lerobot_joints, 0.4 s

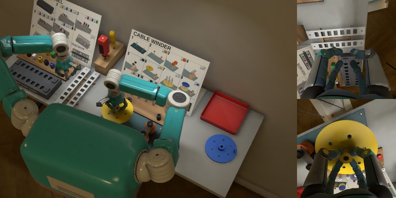R joints 81 12 -69 93 79 -95 78, 359 49 125, 0 -1 -100, 96 27 0, 22, tips 0 -18 122, 17 0 122, 0 18 122, -19 0 122. L joints 88 80 -86 116 -80 78 -95, 409 326 185, -1 0 -100, -84 -54 1, 28, tips 0 21 123, 21 0 123, 0 -21 123, -21 0 123. Torso joints 448. Base. Camera -544 -460 1675, 53 21 -82, 37 -93 1
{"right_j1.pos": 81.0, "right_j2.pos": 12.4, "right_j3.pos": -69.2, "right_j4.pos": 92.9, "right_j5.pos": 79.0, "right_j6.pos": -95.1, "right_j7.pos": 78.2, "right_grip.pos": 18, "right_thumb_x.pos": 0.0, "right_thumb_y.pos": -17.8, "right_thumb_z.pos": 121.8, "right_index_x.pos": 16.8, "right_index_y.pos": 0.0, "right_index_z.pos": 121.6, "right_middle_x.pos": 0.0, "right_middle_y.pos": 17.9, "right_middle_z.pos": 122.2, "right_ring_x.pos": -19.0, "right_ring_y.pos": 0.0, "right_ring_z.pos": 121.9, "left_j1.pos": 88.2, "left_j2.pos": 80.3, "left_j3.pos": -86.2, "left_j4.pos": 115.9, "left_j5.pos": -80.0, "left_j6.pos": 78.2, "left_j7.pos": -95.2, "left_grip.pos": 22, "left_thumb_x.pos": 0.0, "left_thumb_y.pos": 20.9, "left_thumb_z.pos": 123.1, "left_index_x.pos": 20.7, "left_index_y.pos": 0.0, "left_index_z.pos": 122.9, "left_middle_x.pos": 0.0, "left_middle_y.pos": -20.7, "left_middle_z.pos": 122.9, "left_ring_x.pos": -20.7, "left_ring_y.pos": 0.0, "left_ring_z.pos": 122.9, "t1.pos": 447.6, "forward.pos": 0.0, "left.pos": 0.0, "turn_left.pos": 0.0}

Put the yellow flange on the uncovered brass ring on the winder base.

{"right_j1.pos": 80.4, "right_j2.pos": 12.4, "right_j3.pos": -69.7, "right_j4.pos": 93.0, "right_j5.pos": 78.5, "right_j6.pos": -94.7, "right_j7.pos": 78.1, "right_grip.pos": 6, "right_thumb_x.pos": 0.0, "right_thumb_y.pos": -7.1, "right_thumb_z.pos": 116.6, "right_index_x.pos": 2.8, "right_index_y.pos": -2.0, "right_index_z.pos": 114.6, "right_middle_x.pos": 0.0, "right_middle_y.pos": 1.7, "right_middle_z.pos": 113.5, "right_ring_x.pos": -2.0, "right_ring_y.pos": -2.0, "right_ring_z.pos": 112.9, "left_j1.pos": 88.2, "left_j2.pos": 80.3, "left_j3.pos": -86.2, "left_j4.pos": 115.9, "left_j5.pos": -80.0, "left_j6.pos": 78.2, "left_j7.pos": -95.2, "left_grip.pos": 22, "left_thumb_x.pos": 0.0, "left_thumb_y.pos": 20.2, "left_thumb_z.pos": 123.3, "left_index_x.pos": 21.0, "left_index_y.pos": 0.0, "left_index_z.pos": 123.0, "left_middle_x.pos": 0.0, "left_middle_y.pos": -21.0, "left_middle_z.pos": 123.0, "left_ring_x.pos": -21.0, "left_ring_y.pos": 0.0, "left_ring_z.pos": 123.0, "t1.pos": 447.6, "forward.pos": 0.0, "left.pos": 0.0, "turn_left.pos": 0.0}
